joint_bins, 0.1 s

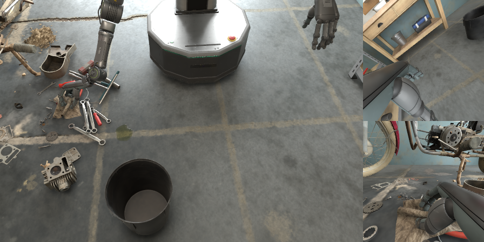R joints -3 26 49 -51 -46 159, 368 -747 26, 49 -38 -79, -34 -91 22, 28, tips 18 32 148, 28 80 149, 8 76 149, -12 48 79, -25 47 71. L joints 3 59 143 45 -90 44, 448 407 473, 0 0 -100, -100 0 0, 114, tips 18 13 147, 25 -124 148, 5 -125 149, -15 -125 145, -33 -123 122. Torso joints 257. Camera 1343 -205 1208, -57 5 -82, 8 100 0

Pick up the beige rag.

128 128 127 127 128 129 44 128 129 128 128 127 128 128 127 128 128 128 128 128 128 128 128 128 128 128 128 128 255 128 128 128 128 128 128 128 128 128 128 128 128 128 128 128 128
